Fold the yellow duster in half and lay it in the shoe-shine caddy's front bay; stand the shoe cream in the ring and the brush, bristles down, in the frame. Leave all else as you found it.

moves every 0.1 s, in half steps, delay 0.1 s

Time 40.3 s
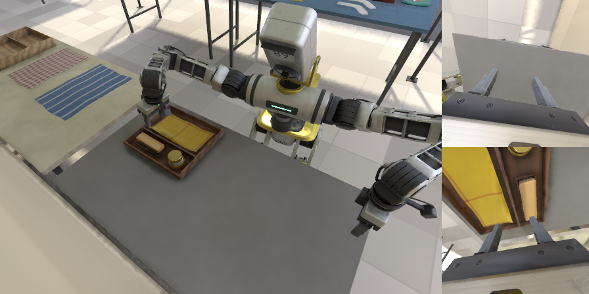C550 R424661418478596516441500419060e434629478 L585664313500600500436500423073e646620350

hold
hold
hold
hold
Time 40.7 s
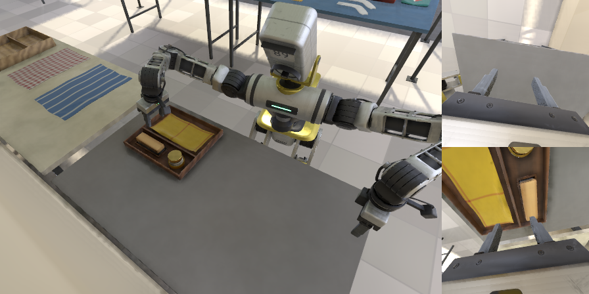C550 R425661418479597515441500419060e435629479 L585665313500600500436500423073e646619350

hold
hold
hold
hold
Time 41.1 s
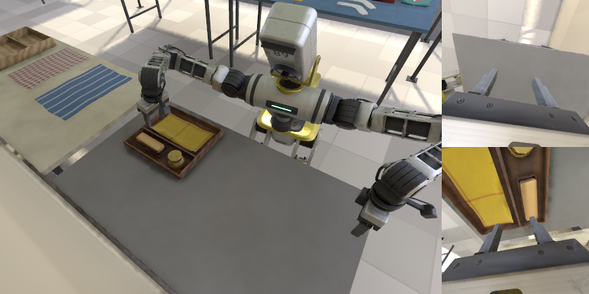C550 R424661418479597515441500419060e435629479 L585665313500600500436500423073e646619350

done
